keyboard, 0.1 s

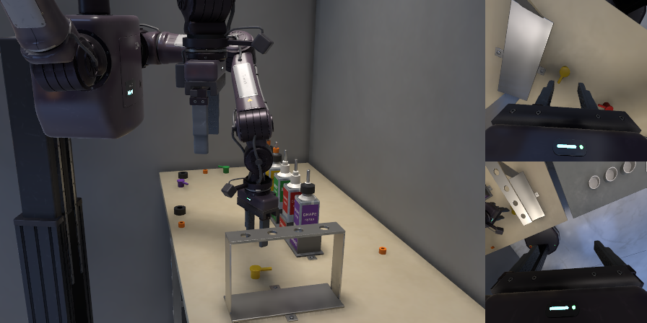R -55 185 738, 0 100 0, -8 0 -100, 110. L 38 527 1075, 0 100 0, -55 0 83, 46. Base. Camera 634, 0 29 96, 100 -1 0

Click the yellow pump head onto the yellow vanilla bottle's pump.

L> f13 s2 e1
